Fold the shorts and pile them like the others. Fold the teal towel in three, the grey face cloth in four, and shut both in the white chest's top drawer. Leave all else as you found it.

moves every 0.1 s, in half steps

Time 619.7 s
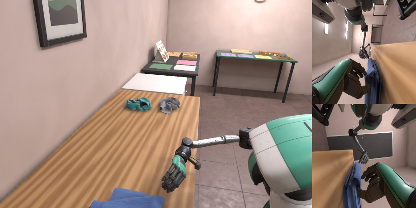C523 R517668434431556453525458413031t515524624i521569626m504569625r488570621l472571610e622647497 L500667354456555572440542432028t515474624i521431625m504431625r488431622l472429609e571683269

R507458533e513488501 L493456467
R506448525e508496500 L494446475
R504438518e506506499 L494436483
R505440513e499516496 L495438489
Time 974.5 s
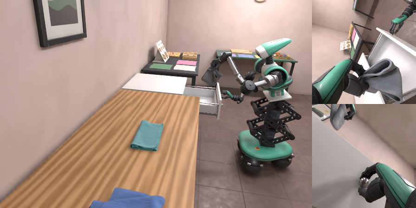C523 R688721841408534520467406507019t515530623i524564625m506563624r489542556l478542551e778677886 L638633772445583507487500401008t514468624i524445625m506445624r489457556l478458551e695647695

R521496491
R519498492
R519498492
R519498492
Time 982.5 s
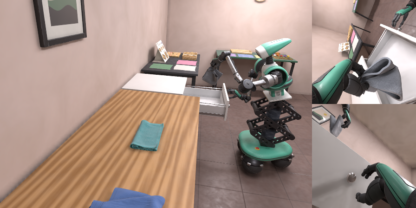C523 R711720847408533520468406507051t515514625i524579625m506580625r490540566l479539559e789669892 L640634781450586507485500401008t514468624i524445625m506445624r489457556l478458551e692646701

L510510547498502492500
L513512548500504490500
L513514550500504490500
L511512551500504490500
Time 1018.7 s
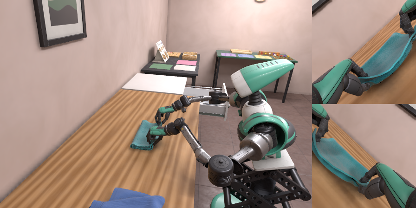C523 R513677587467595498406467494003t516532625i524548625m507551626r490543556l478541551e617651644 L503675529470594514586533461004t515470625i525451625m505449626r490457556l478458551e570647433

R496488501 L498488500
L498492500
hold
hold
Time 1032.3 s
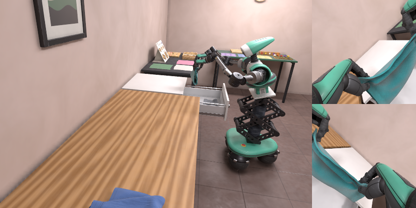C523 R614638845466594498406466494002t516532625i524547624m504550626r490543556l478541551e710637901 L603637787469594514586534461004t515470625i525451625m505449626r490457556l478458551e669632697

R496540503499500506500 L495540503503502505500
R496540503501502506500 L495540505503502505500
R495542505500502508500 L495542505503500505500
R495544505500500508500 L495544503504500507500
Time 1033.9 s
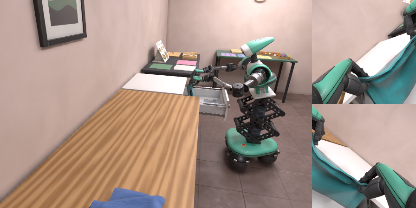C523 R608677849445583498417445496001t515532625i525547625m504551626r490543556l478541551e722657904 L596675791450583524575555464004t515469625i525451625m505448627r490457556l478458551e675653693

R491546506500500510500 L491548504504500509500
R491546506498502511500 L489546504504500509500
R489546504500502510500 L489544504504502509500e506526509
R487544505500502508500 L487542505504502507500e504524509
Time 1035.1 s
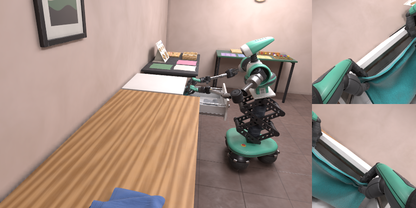C523 R601699852433574498426433497001t515533625i525547625m504551626r490543556l478541551e724672897 L588697794440574529567567467004t515469625i525451625m505448627r490457556l478458551e678668700

hold
hold
hold
R500498500
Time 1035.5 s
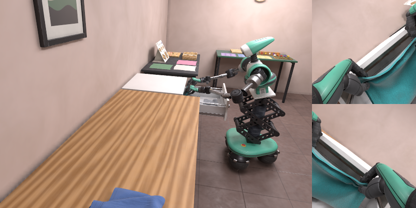C523 R601699852433574498426433497001t515533625i525547625m504551626r490543556l478541551e725672897 L588697794440574529567567468004t515469625i525451625m505448627r490457556l478458551e678668700

hold
R500496498 L500496498
hold
L500496500
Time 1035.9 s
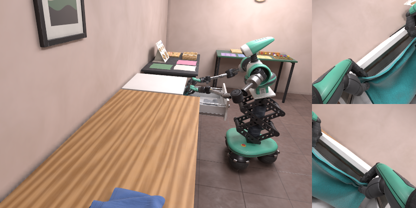C523 R601698852433574498426433497001t515533625i525547625m504551626r490543556l478541551e724672897 L588697794440574529567567468004t515469625i525451625m505448627r490457556l478458551e678668700

hold
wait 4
R502508502 L504508497
R507516503 L507516496500502500500
R510520500500500498500 L511520496
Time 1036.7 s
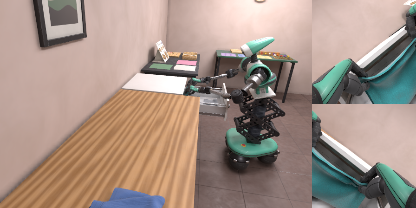C523 R601700852433574498426433497001t515533625i525547625m504551626r490543556l478541551e725673896 L589698794440574530567567467004t515469625i525451625m505448627r490457556l478458551e679669700

R512516500499500496500 L514516497498502498500
R516512497499500494500 L516512497497500495500
R520510496500500492500 L520510496496500493500
R526508495500500490500 L524508495496500491500
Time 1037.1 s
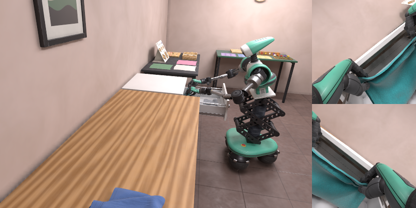C523 R604703851435576497424435498001t515533625i525547625m504551626r490543556l478541551e726672897 L591701793442576529568565466004t515469625i525451625m505448627r490457556l478458551e680669698

R527508495502500487500 L527508495494500489500
R529508492502500487500 L527506493494500489500
R529508494502500487500 L529508494494500489500
R529510494500500488500 L529510494494500489500
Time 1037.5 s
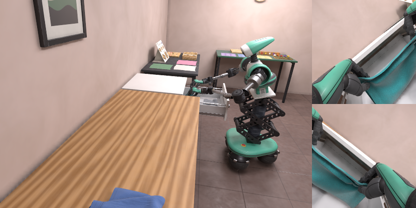C523 R610705850443582498418443497001t515533625i525547625m504551626r490543556l478541551e728670900 L597704792449582525573557463004t515469625i525451625m505449627r490457556l478458551e680667696

R527510495500500488500 L527512495494500489500
R525514493500500488500 L525514493496500491500
R525514493500498488500 L526514495496500491500e498488490
R526516495502498487500 L527514493494500489500e498488492
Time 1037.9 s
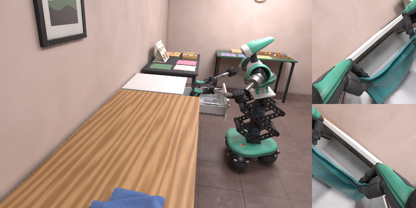C523 R616708849450586498414450497001t515532625i525547625m504550626r490543556l478541551e729668901 L603707791455586523577551462004t515469625i525451625m505449626r490457556l478458551e681665694

R526516495502500487500 L526514495494500489500e499490494
R524516495502500487500 L526516495494500489500
R525518493500500488500 L526518495496500489500
R524518495500500488500 L526518495496500489500
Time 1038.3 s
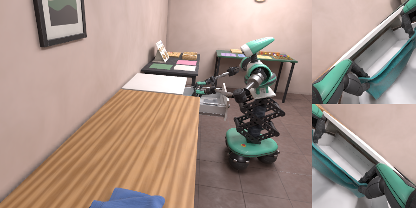C523 R621712848457590498410457497001t515532625i525547625m504550626r490543556l478541551e730667902 L609710790461590519581543460004t515470625i525452625m505449626r490457556l478458551e681664693

R524520495500500488500e499490506 L523520493494500489500
R522518496502498487500 L523518493494500489500
R522518496502498487500 L522518496494500489500
R522520496502500489500 L522520496494498489500
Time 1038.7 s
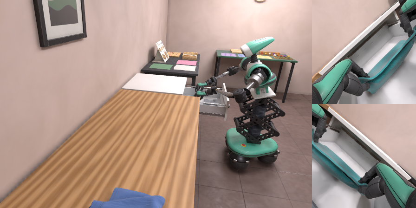C523 R626716847465594498406465496001t515532625i525547625m504550626r490543556l478541551e730666903 L613714788468594516584535459004t515470625i525452625m505450626r490457556l478458551e681664692

R520522496500500490500 L520520496494500491500
R517522495500500488500 L519522494496500491500
R516520497500500488500 L517520495496500491500
R516520497502500489500 L515522495496500491500
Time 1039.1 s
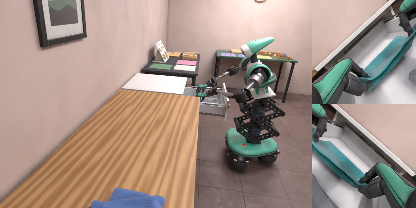C523 R629720846472596498404472496001t515532625i525547625m504550626r490543556l478541551e730666903 L618719787475596513586528458004t515470625i525452625m505450626r490457556l478458551e681664692

R514522497502500491500 L514520497494500491500
R512522498500500492500 L512522498495500493500
R512520498500500492500 L512520498496500493500
R510518498500500492500 L512522498496500493500
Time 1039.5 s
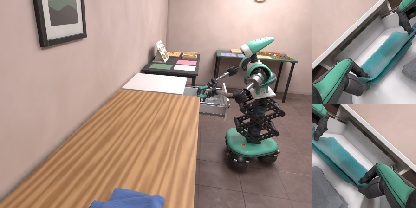C523 R632725845478598499403478496001t516532625i525547625m504550626r490543556l478541551e730667903 L620723787480597510587522457004t515470625i525452625m505450626r490457556l478458551e681665693

R510518498501500494500 L510518498497500495500
R506512501 L506512499497500496500e496496503
hold
hold
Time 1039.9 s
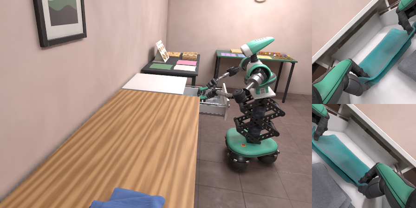C523 R633728845480598499402480496001t516532625i525547625m504550626r490543556l478541551e730667902 L622726787483598508588519457004t515470625i525452625m505450626r490457556l478458551e681665694

hold
R500500500
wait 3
R502498500
Rt501519493i498498499m502495496r500499501l500500501 L502498498t502480494i497504498m501504497r500501501l500500501
R504496501t500502498i501512502m502511500r499499504l501498503 L504498497t501497498i500489501m502488500r500502504l501501503
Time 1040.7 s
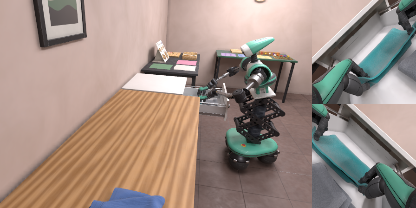C523 R634728845481598499402481496001t516532625i524547625m504550626r490543556l478541551e730667902 L622726787483598508588519457004t515470625i525451625m505450625r490457556l478458551e681665693

R504496501t499487499i500526502m502523501r500499506l501497505 Lt500511499i499475501m501480500r500502508l501502507
R504494499t499482500i500526501m500519499r500498508l501498506 L504496499t500515500i499475500m500477500r500501505l500502505
R504496497i500521497m500517499 Lt500515500i499481499m500482500
R504494499t500493500i499510498l500501503 L504496501t500507500i499492499m500491500r500500502l500500502
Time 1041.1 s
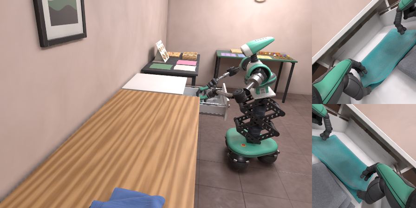C523 R634727845481598499402481496040t515518625i524574626m506573625r490540565l479539558e730667902 L622726786483598508588519457042t515482625i524425626m506425625r490459562l478461557e681664693

Rr500500502l500500502 L504496499t500502500
R502494500m500501500r500500501 L504494499r500500502
R502494500 Li500501500r500500502l500500501
R504494499 L502496500
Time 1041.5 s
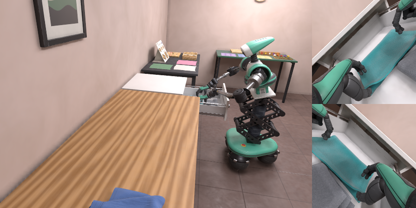C523 R635726845481598499402481496047t515516624i524578625m506578625r490540566l479539560e731667903 L623725786483598508588519457047t515484625i523422625m506422625r490459565l478460559e681664693

R504496499 L502496498r500501501
R502496500 L504494497l501500501
R502494502 L502494498
R502494502 L502494498
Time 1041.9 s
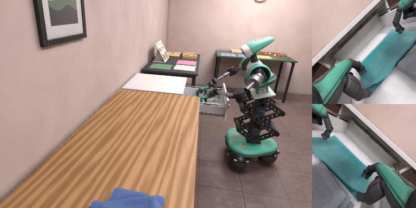C523 R635725845481598499402481496047t515516624i524578625m506577625r490540566l479539560e731666903 L623724786483598508588519457046t515484625i524423625m506422625r490460566l479461560e681664692

hold
hold
R500498500
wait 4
R502500500
hold
hold
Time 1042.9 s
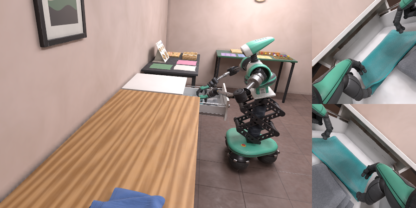C523 R636725845481598499402481496047t515516624i524578625m506577625r490540566l479539560e731666903 L623724786483598508588519457046t515484625i524423625m506422625r490460566l479461560e681664692

hold
R502496500 L511500496
R504490501 L519498492
R506484501 L522498489
R504484501 L518496490
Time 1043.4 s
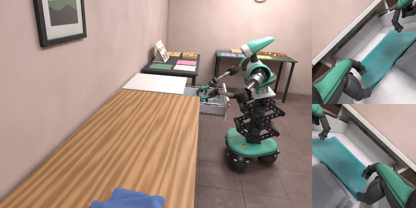C523 R636723845481598499402481496047t515516624i524578625m506577625r490540566l479539560e732665904 L626724784483598508588519457046t515484625i524423625m506422625r490460566l479461560e683663690

R504484499 L515496491
R502482500 L511494494
R502480502 L507490495
R502480502 L505486495
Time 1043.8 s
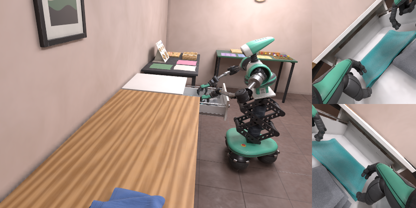C523 R637720845481598499402481496047t515516624i524578625m506577625r490540566l479539560e732664905 L629723783483598508588519457046t515484625i524423625m506422625r490460566l479461560e684663688

R504480501 L505482495
R502478502 L505480495
R502476502 L503476495
R502476502e497484507 L502474498
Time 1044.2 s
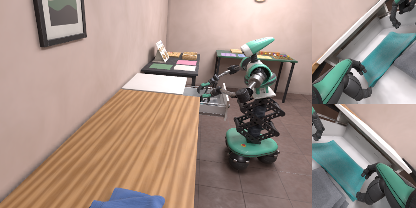C523 R637716845481598499402481496047t515516624i524578625m506577625r490540566l479539560e733662906 L629719782483598508588519457046t515484625i524423625m506422625r490460566l479461560e685661687

R502484502 L502482498
hold
R500500500
hold
hold
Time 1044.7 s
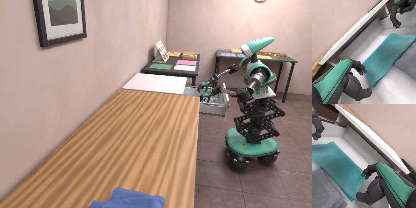C523 R637714846481598499402481496047t515516624i524578625m506577625r490540566l479539560e732661906 L630716782483598508588519457046t515484625i524423625m506422625r490460566l479461560e685660686

R500480502501500504500 L495476495502500502500
R501460504500500508500 L490452490503502504500
R501444506500500510500 L487434484503504504500e502462479
R503440505500500510500 L487432484503504504500e502460479
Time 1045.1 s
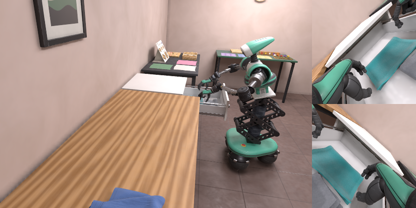C523 R637706846475597499403475496047t515516624i524578625m506577625r490540566l479539560e734659908 L628707780481598510587522456046t515484625i524423625m506422625r490460566l479461560e685656683

R501436506500500512500 L484426483503504505500
R501434506498500513500 L484424481503504505500
R502430508499502515500 L482420479503504505500
R502428508501502514500 L482420479503502505500
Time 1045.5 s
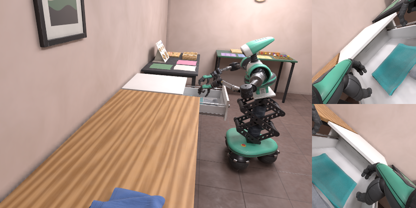C523 R637692848466594499406466497047t515516624i524578625m506577625r490540566l479539560e736654910 L624692776477597513585526454046t515484625i524423625m506422625r490460566l479461560e687649679

R501430506500502512500 L482420479504502507500
R499430506500502512500 L482422481504502507500
R499432506498504513500 L482426481503502505500
R499434506498504513500e505476507 L482430481503502505500
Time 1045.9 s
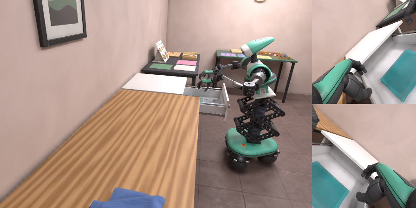C523 R637678849458591499409458499047t515516624i524578625m506577625r490540566l479539560e738650912 L620676772473595515583531454046t515484625i524423625m506422625r490460566l479461560e689643676

R501440506500502510500 L484434483505502505500
R501448506502502510500 L487442484503502505500
R500468502 L492464489
R500488502
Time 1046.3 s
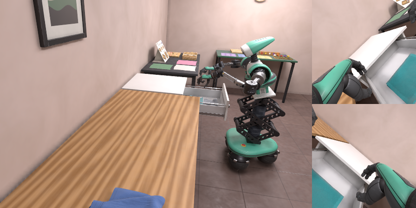C523 R636669850454589500411454500047t515516624i524578625m506577625r490540566l479539560e739647913 L618667770470594517581534453046t515484625i524423625m506422625r490460566l479461560e691640674

R500498500
hold
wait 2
R499516496499498496500t500506500i500495500m500495500
R500534490500496490500t500512500i500489500m500490500
